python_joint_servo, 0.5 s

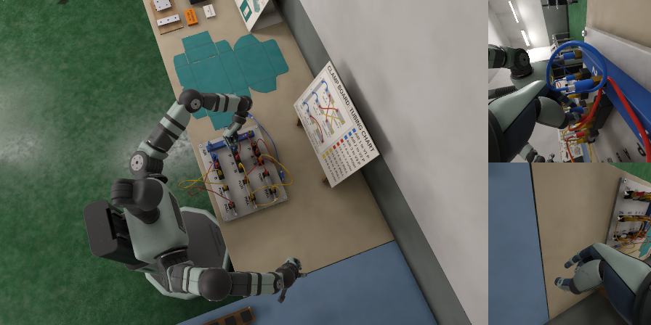R joints 156 16 -18 115 -13 -19 -141, 496 -344 940, 64 -38 -67, -18 78 -60, 13, tips 13 22 105, 13 58 106, 5 36 62, -8 34 56. L joints 116 33 21 74 40 -98 127, 423 248 881, -4 -74 -67, 98 11 -17, 2, tips 10 -28 104, 13 -49 106, 6 -38 54, -9 -36 48. Torso joints 658. Base. Camera 316 -376 2408, 8 33 -94, 94 -33 -4
right.servo_j([2.725, 0.280, -0.323, 2.004, -0.224, -0.330, -2.463])
right.gripper.move(0.013)
right.move_thumb(0.013, 0.022, 0.105)
right.move_index(0.013, 0.058, 0.106)
right.move_middle(0.005, 0.036, 0.062)
right.move_ring(-0.008, 0.034, 0.056)
left.servo_j([2.021, 0.579, 0.367, 1.293, 0.706, -1.717, 2.221])
left.gripper.move(0.002)
left.move_thumb(0.010, -0.028, 0.104)
left.move_index(0.013, -0.049, 0.106)
left.move_middle(0.006, -0.038, 0.054)
left.move_ring(-0.009, -0.036, 0.048)
torso.move(0.658)
base.move(0.000, 0.000, 0.000)

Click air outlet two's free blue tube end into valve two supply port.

right.servo_j([2.723, 0.280, -0.321, 2.001, -0.224, -0.331, -2.462])
right.move_thumb(0.013, 0.022, 0.104)
right.move_index(0.012, 0.058, 0.106)
left.servo_j([1.979, 0.825, 0.640, 1.382, 0.890, -1.501, 2.333])
left.gripper.move(0.001)
left.move_thumb(0.015, -0.049, 0.096)
left.move_index(0.018, -0.028, 0.096)
left.move_middle(0.006, -0.038, 0.053)
left.move_ring(-0.009, -0.036, 0.047)
